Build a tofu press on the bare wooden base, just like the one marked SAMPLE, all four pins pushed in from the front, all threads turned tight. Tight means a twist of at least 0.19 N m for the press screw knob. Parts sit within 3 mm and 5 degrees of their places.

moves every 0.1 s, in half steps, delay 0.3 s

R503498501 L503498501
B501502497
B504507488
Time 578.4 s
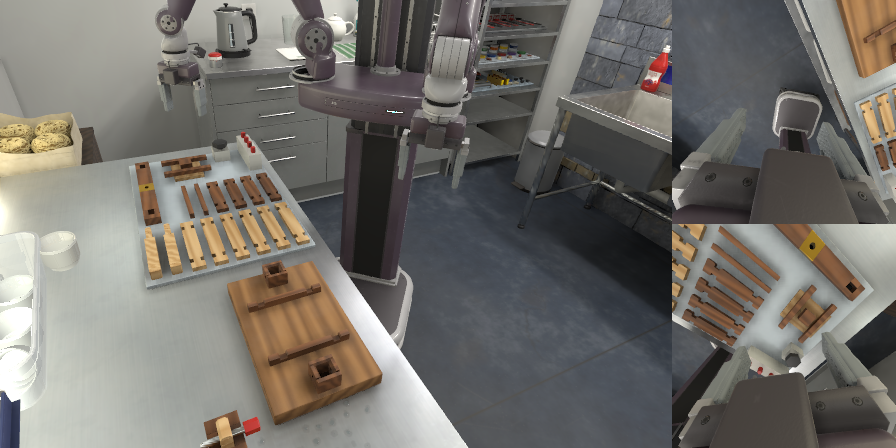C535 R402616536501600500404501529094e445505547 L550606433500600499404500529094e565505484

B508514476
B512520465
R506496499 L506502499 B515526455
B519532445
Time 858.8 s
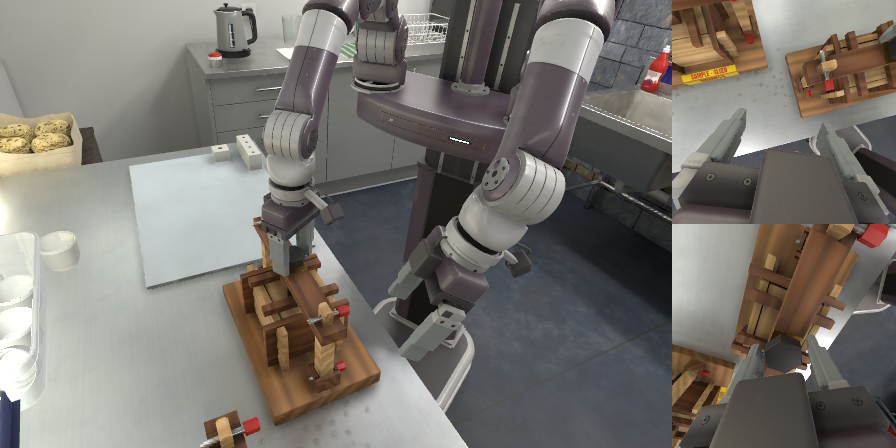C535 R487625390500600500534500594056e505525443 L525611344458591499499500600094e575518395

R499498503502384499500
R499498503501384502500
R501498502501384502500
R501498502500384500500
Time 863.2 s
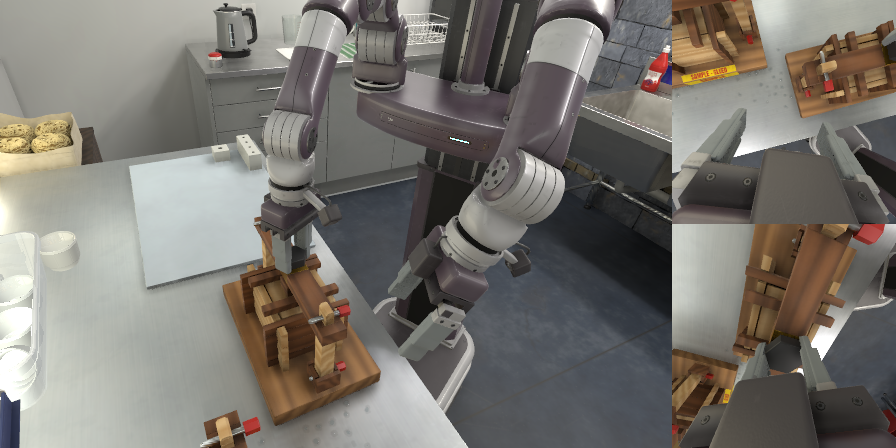C535 R487625391500600500575500567040e505525443 L525611344458591499499500600094e575518395

R501500502500590500500
R501498502500544500500
hold
hold
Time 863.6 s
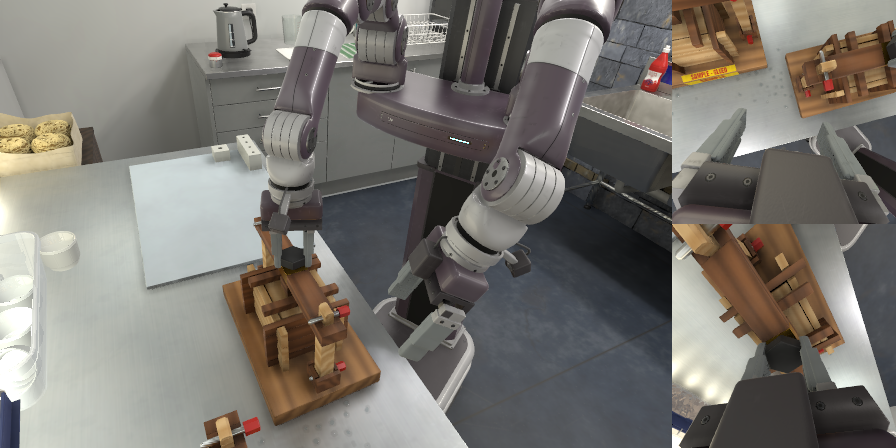C535 R487625390500600500600500493040e505525443 L525611344458591499499500600094e575518395

hold
R499498503501500502516
hold
hold
R502498503500500500500
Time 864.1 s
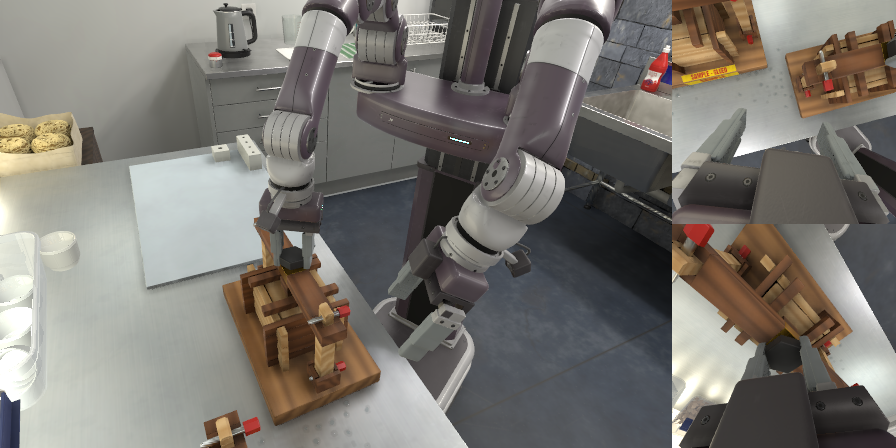C535 R487625390500600500599500488040e505525443 L525611344458591499499500600094e575518395

hold
R499498503
R499498503500492500500
R499498503500452500500
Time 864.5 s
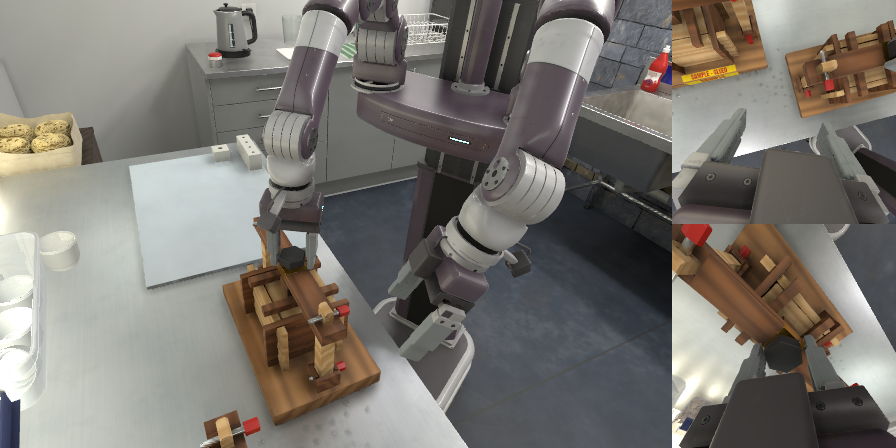C535 R487625390500600500599500488056e505525443 L525611344458591499499500600094e575518395

R499500503501408502500
R499500503501388502500
R501498502500384500500
R502498503500384500500
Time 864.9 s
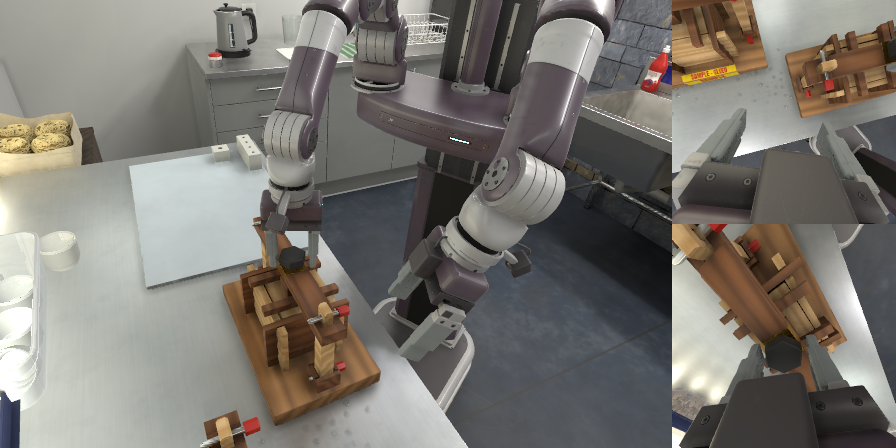C535 R486625390500600501597500523056e505525443 L525611344458591499499500600094e575518395

R500498504500384500500
R499498503501384502500
R499498503501384502500
R501498502502384499500
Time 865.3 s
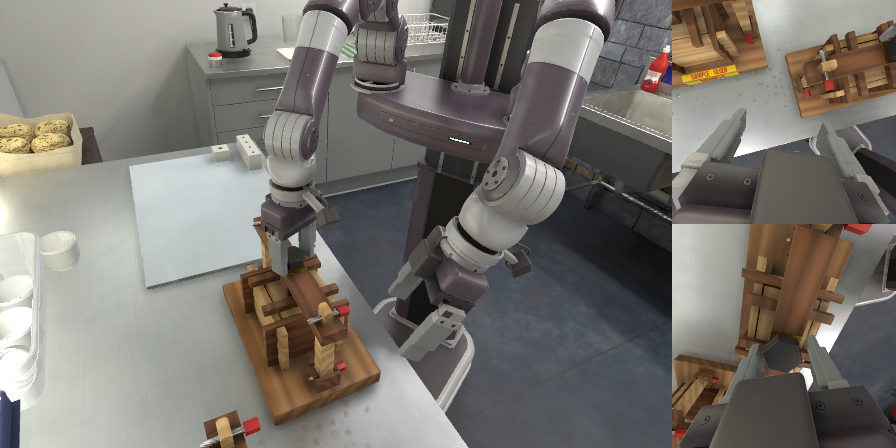C535 R487625391500600500545500589056e505525443 L525611344458591499499500600094e575518395

R501498502502384499500
R499498503500384500500
R500498504501386502500
R500498504501384502500
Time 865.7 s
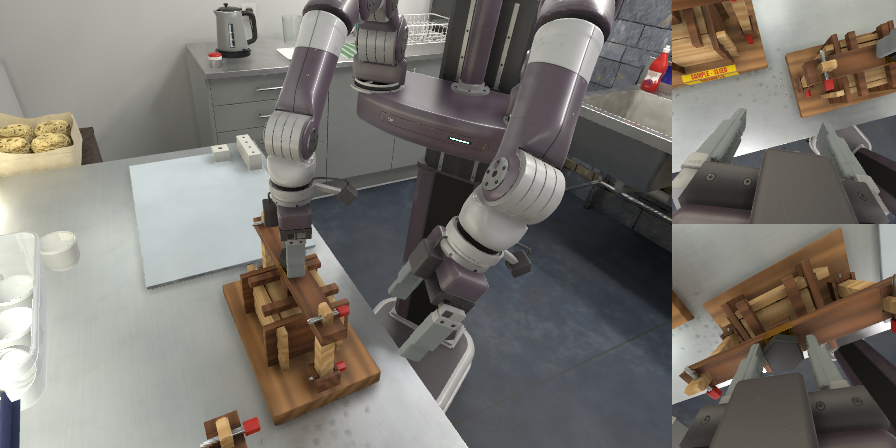C535 R487625390500600501460500592056e505525443 L525611344458591499499500600094e575518395

R501498502500384500500
R501498502500386500500
R499498503501384502500
R499498503501384502500
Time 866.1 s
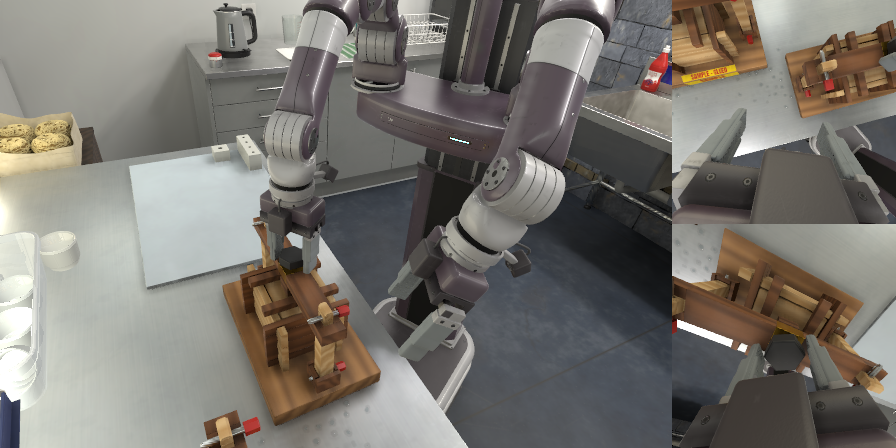C535 R487625390500600500404500529056e505525443 L525611344458591499499500600094e575518395

R501498502500384500500
R501498502500384500500
R499498503501384502500
R499498503501386502500
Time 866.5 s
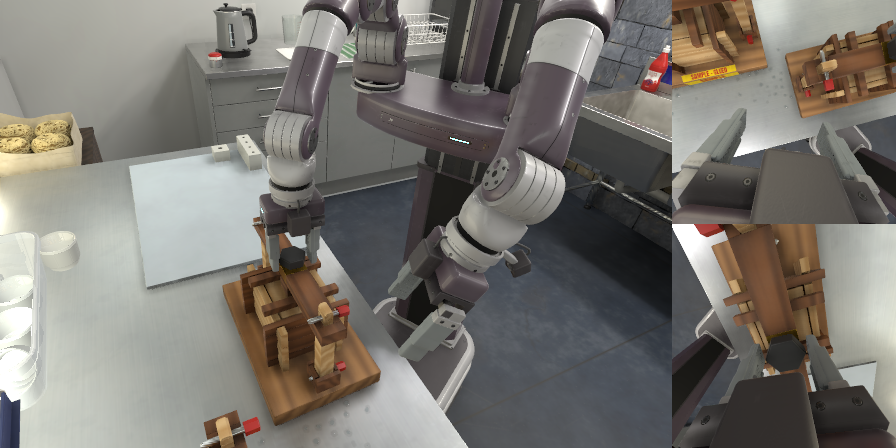C535 R487625390500600500417500445056e505525443 L525611344458591499499500600094e575518395

R500498504501384502500
R500498504500384500500
R501498502500392500500
R501498502500434500500
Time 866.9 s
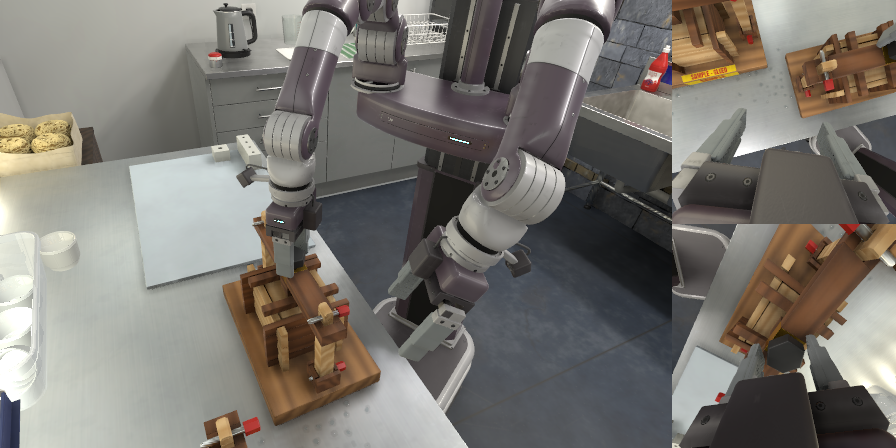C535 R487625390500600501489500401056e505525443 L525611344458591499499500600094e575518395

R499498503500478500460
R499498503500496500460
R499498503500500500460
hold
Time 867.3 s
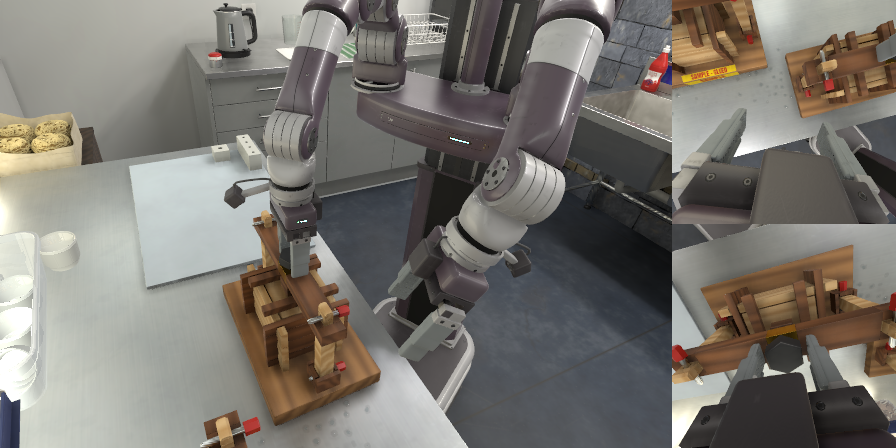C535 R487625390500600500539500408041e505525443 L525611344458591499499500600094e575518395

R500498504500508500500
R502500503500548500500
R501500502498588501500
R499500503500606500500
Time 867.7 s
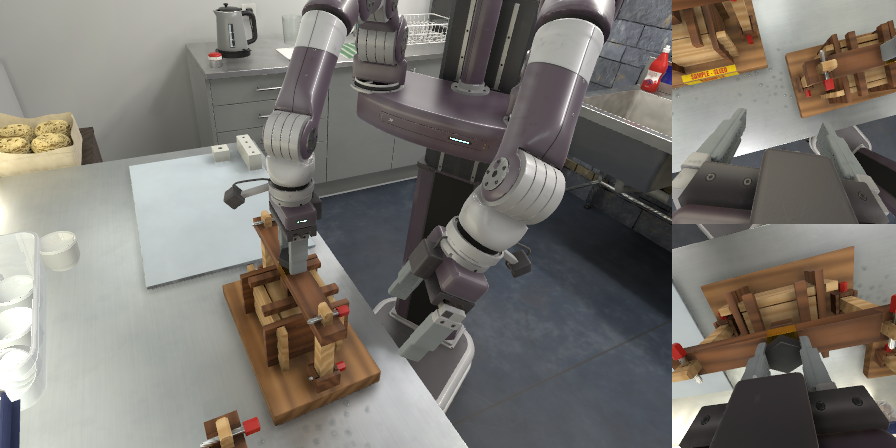C535 R487625390500600501537500407040e505525443 L525611344458591499499500600094e575518395

R499500503499612498500
R499500503497612499500
R500500504497612499500
R500500504499612498500
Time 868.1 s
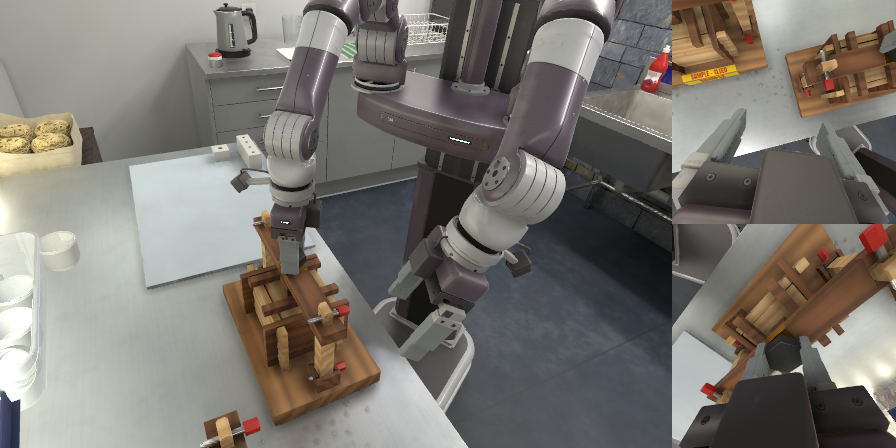C535 R487625390500600501466501406040e505526443 L525611344458591499499500600094e575518395

R499500503499612498500
R499500503497612499500
R500500504497610499500
R502500503499610498500
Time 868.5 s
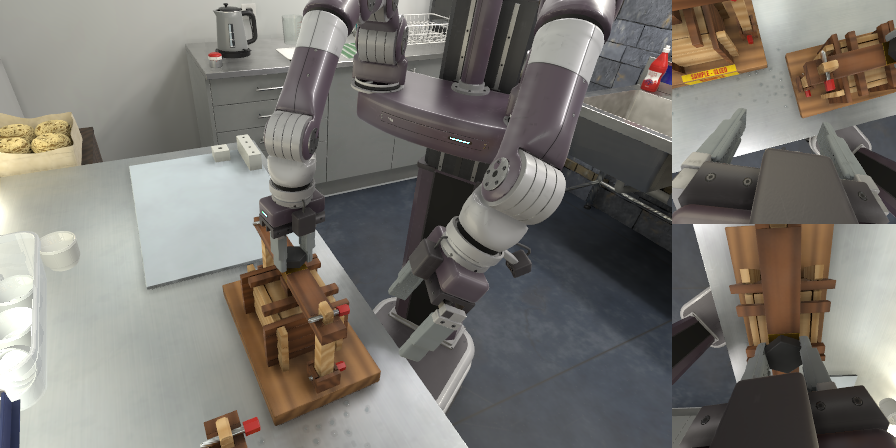C535 R487625390499600501407500464040e505526443 L525611344458591499499500600094e575518395

R501500502499612498500
R499500503497612499500
R500500504497612499500
R500500504499612498500
